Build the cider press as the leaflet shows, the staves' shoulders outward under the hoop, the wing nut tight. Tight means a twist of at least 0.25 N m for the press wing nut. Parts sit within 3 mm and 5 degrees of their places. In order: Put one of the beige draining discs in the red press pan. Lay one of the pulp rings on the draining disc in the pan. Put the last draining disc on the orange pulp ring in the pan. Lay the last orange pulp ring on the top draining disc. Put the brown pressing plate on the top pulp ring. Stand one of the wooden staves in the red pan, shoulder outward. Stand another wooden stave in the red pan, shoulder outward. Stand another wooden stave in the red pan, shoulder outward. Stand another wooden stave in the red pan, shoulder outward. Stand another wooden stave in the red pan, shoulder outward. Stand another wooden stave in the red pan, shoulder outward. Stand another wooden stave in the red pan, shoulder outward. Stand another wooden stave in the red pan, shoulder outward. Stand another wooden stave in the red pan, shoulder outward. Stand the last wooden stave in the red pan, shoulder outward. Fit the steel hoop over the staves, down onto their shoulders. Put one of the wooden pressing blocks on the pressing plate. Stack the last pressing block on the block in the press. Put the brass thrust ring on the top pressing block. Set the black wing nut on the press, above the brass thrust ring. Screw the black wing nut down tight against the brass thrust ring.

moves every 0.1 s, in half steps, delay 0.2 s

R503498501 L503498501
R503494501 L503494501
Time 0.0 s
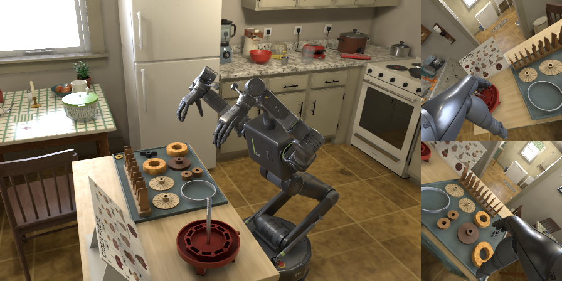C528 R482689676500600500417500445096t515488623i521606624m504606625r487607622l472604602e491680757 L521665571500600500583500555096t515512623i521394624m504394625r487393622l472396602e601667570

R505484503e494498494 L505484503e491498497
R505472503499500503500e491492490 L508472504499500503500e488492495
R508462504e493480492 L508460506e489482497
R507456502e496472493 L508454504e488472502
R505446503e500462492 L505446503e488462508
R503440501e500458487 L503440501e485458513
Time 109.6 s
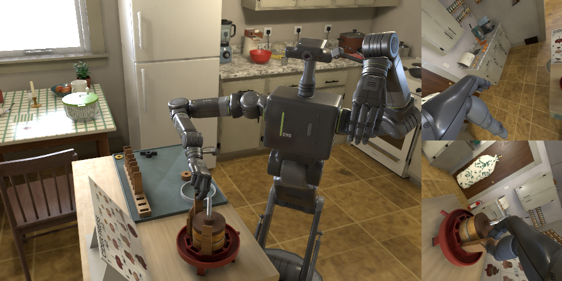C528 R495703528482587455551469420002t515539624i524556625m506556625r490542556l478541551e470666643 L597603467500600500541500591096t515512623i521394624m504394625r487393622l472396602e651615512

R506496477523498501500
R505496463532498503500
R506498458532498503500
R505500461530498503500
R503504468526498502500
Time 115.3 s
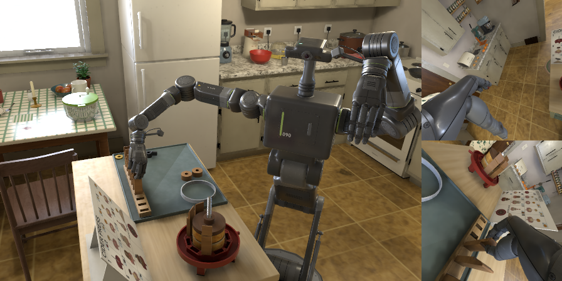C528 R428719585476597491535500407005t515536625i524557626m507556626r490540566l479539560e477649666 L597603467500600500541500591096t515512623i521394624m504394625r487393622l472396602e651615512

Rt502520493i498495497m499492496r500500497l501500497
Rt503524491i498491496m499489495
Rt503522491i498490496r500500497
R503484501t503521492r500500497l501500498
R503464501l500500498
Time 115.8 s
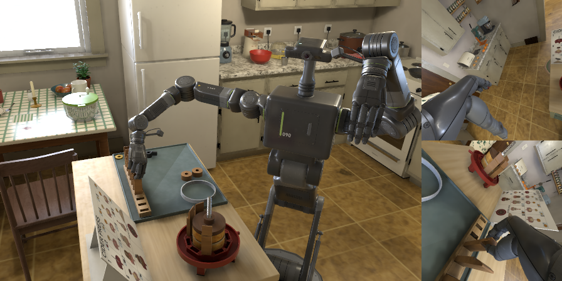C528 R428719585476597491536500407002t515539624i523557625m506556625r490540563l479539557e477649666 L597603467500600500541500591096t515512623i521394624m504394625r487393622l472396602e651615512

R512446498500502500500r500500497l500500498
R530442495498504501500r500500497l500500498
R555442489496508501500
R581444485492512500500t502521492r500501497l500501498e528466542
R602448477490514501500
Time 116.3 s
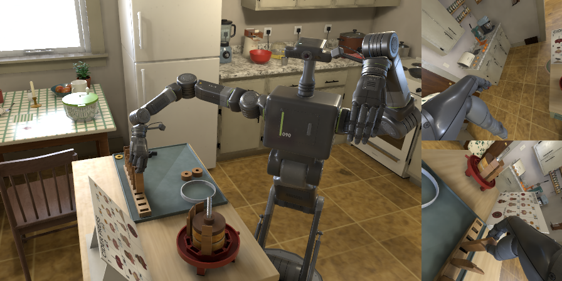C528 R432708584475596491533499406002t515539624i523557625m506556625r491540559l479539554e479644670 L597603467500600500541500591096t515512623i521394624m504394625r487393622l472396602e651615512

R610454470488516502500
R609460460490516501500r499501499l500501499
R604470451490516501500
R600482438490516501500
R599492428490516501500r500502499l500501499
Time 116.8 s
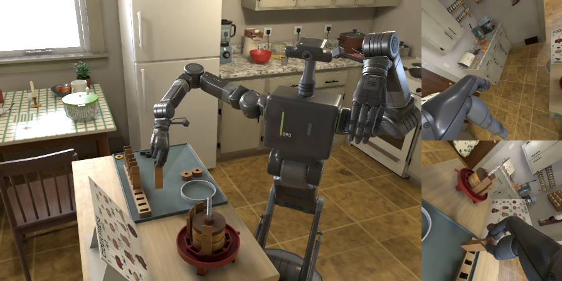C528 R457698575472595486521492403002t515539624i523557625m506556625r490541557l478541552e485635676 L597603467500600500541500591096t515512623i521394624m504394625r487393622l472396602e651615512

R597498422488516502500
R593498421489516504500
R593496421489516504500
R591496422489518504500
R593496421489518504500
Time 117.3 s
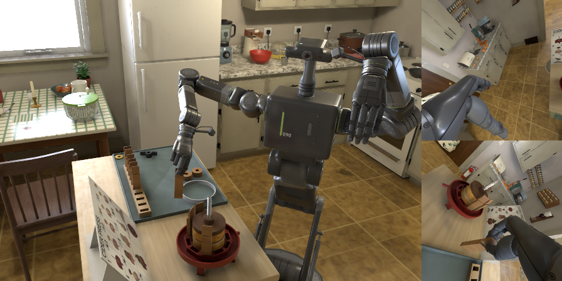C528 R479698557467593482509484402002t515539624i523557625m506556625r490543556l478542551e476646665 L597603467500600500541500591096t515512623i521394624m504394625r487393622l472396602e651615512

R592496419489518505500e475640357
R593496421489516505500e497626340
R593498421492516507500e516610330
R586498432492514507500
R572498442493512504500
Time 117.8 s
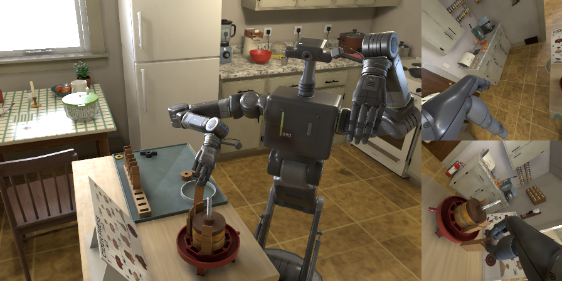C528 R500697537462590479496476403002t515539624i523557625m506556625r490543556l478542551e472677631 L597603467500600500541500591096t515512623i521394624m504394625r487393622l472396602e651615512

R550498464495508504500
R526498484
hold
hold
hold
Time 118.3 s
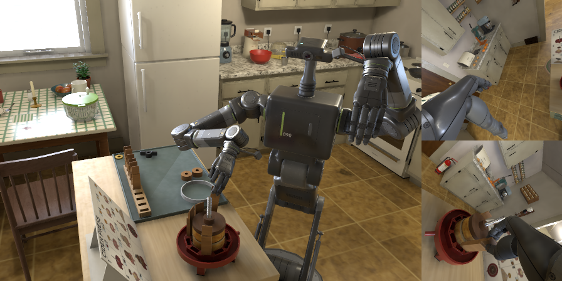C528 R511697528458588479491472404002t515539624i523557625m506556625r490543556l478542551e477686612 L597603467500600500541500591096t515512623i521394624m504394625r487393622l472396602e651615512

hold
hold
R501498502
R499500503
Rt501520491
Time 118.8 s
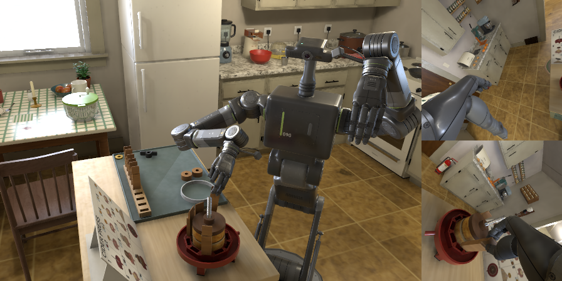C528 R510697528458588479491472404002t515539624i523557625m506556625r490543556l478542551e477686612 L597603467500600500541500591096t515512623i521394624m504394625r487393622l472396602e651615512

hold
hold
hold
R504498507497496505500
R505502509496494508500
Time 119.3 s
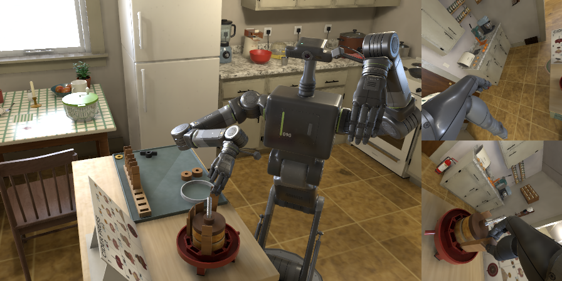C528 R510698528458588479491472404002t515539624i523557625m506556625r490543556l478542551e477686613 L597603467500600500541500591096t515512623i521394624m504394625r487393622l472396602e651615512

R504508505498494507500
R501514497
R500516494
R500516494
R501512496
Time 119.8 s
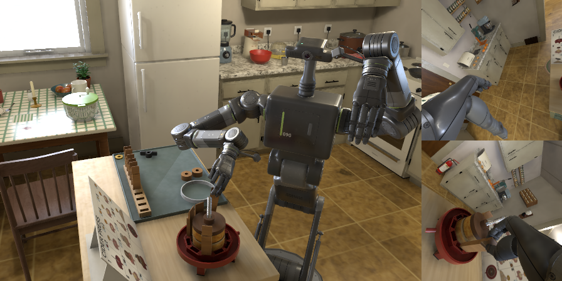C528 R510700528455586476495471404002t515539624i523557625m506556625r490543556l478542551e477687615 L597603467500600500541500591096t515512623i521394624m504394625r487393622l472396602e651615512

R502510499
R503508501498500501500
R503506503
R506504506
R511500509
